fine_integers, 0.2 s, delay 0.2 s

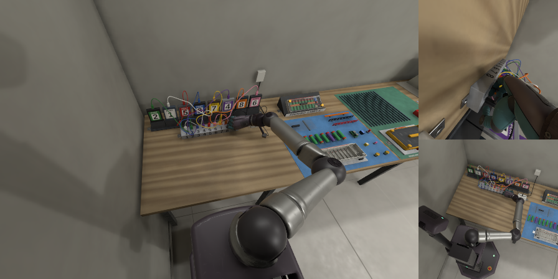R 676 -131 40, 87 22 -44, -31 94 -15, 13, tips 18 27 107, 18 67 108, 6 43 71, -10 41 63, -22 40 57. Base. Camera 16 137 764, 60 -12 -79, -19 -98 0
67624,-13126,3970,-4163,19819,461,1328,1776,2695,10704,1756,6709,10768,633,4337,7115,-1008,4053,6262,-2168,3996,5734,0,0,0

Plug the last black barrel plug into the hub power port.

64600,-13706,5755,-4030,20035,341,1298,1734,2690,10612,1692,6678,10754,614,4367,7437,-1008,4051,6592,-2170,3975,5862,-4,1,-2
